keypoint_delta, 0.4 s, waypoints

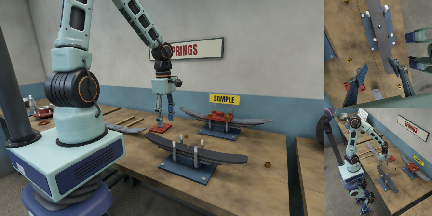R 2 266 700, 0 100 -1, -55 -1 -83, 75. Base. Camera 431, -2 29 96, 100 6 0

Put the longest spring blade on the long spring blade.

R398514610498499502498500502 B500500500
